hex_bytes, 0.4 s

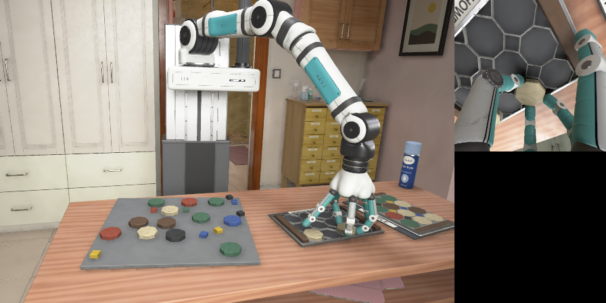R 319 388 772, 0 100 0, 34 0 -94, 43, tips 0 -30 147, 95 -31 142, 17 24 146, -17 23 146, -101 -33 139. Base. Camera 412, 1 26 97, 100 -4 0

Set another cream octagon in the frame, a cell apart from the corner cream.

800800800800800800B428007D780680080080081F8297FE7E482A80180C80680D800800800
